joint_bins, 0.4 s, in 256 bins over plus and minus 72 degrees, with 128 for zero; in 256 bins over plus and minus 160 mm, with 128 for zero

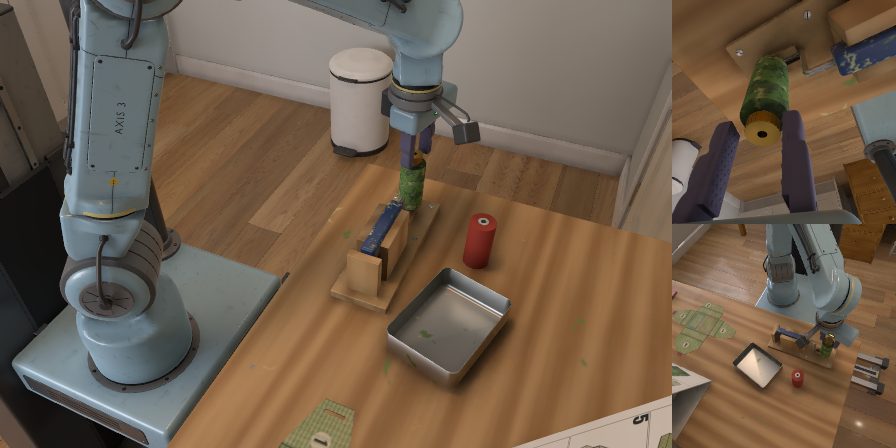R joints -31 11 13 106 -24 74 -140, 370 282 941, 0 -1 -100, -26 -97 1, 34. Torso joints 346. Camera 559 -365 1419, -31 67 -67, 91 42 -1

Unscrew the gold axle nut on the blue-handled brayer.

120 127 122 129 130 128 198 120 128
